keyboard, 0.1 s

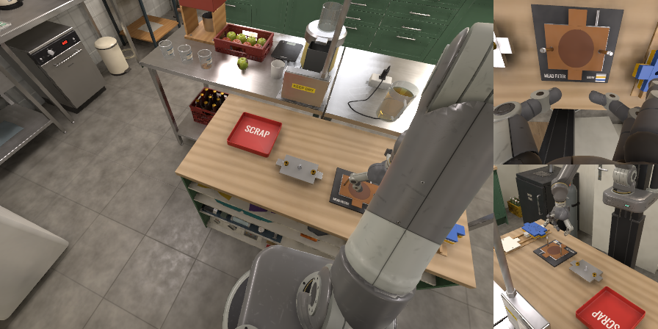R 455 745 365, 1 100 0, 92 -1 -39, 46, tips 0 -37 163, 30 125 157, 0 33 162, -30 120 161. Base. Camera 1729, 0 83 55, 100 0 0

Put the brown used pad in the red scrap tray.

> f1 z4 thumb 0 -6 -2 index 0 4 -2 middle 0 8 3 ring 0 2 -2
